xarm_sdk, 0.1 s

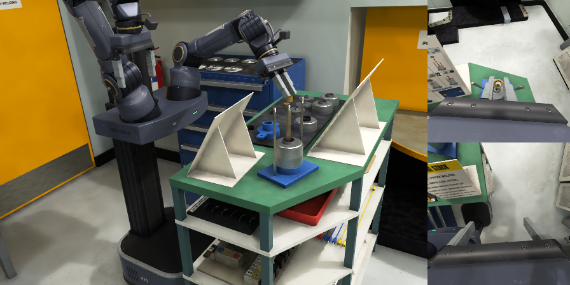R 343 -402 1217, 0 0 -100, 0 -100 0, 110. L 672 -119 1123, 60 -19 -78, -30 -95 0, 19. Base. Camera 1067 -1106 1453, -52 75 -42, 84 54 -7
right.set_servo_cartesian([343.3, -402.2, 1216.8, -179.9, 0.1, -0.1])
right.set_gripper_position(850)
left.set_servo_cartesian([672.4, -119.2, 1123.0, -179.9, -39.0, -17.3])
left.set_gripper_position(147)
base.move(0.0, 0.0, 0.0)

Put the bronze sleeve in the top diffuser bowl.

right.set_servo_cartesian([343.3, -402.2, 1216.9, -180.0, 0.0, -0.1])
left.set_servo_cartesian([671.6, -119.4, 1116.0, -179.9, -39.1, -17.3])
left.set_gripper_position(0)
base.move(0.1, -0.1, 0.0)
